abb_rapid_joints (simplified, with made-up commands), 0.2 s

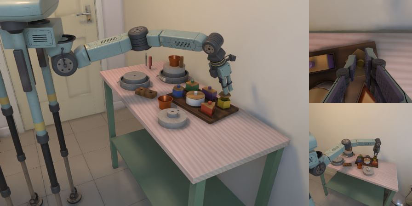R joints -14 103 94 59 100 83 -64, 954 -142 117, 40 15 -90, 33 -94 -1, 14. Torso joints 613. Base. Camera 475 -1202 650, 12 87 -48, 99 -14 0
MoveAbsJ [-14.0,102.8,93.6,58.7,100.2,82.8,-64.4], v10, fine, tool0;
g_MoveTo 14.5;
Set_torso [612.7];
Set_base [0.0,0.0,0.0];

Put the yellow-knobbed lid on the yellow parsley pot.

MoveAbsJ [-14.1,102.3,93.8,58.8,100.6,82.0,-64.8], v40, fine, tool0;
g_MoveTo 5.1;
Set_base [0.0,-0.1,0.0];
